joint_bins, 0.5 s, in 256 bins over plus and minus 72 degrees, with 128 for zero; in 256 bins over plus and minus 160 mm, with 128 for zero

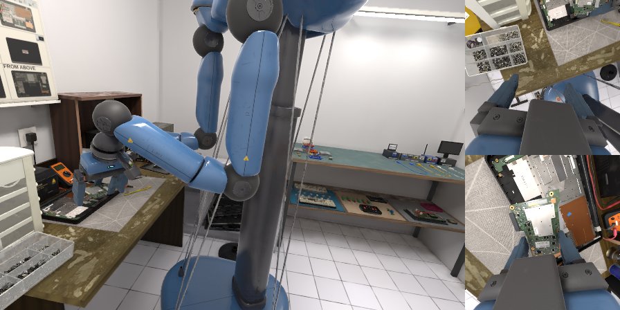R joints 1 -8 106 0 -81 -52, 452 -222 58, 29 -1 -96, 74 -63 23, 61. L joints -13 -7 128 14 -104 -37, 402 89 186, 21 -29 -93, -82 -57 0, 94. Torso joints 610. Base. Camera 273 712 491, -32 -90 -29, -95 31 10

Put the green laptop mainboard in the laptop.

134 131 125 128 127 157 138 128 128 128 128 128 128 255 128 128 128 128
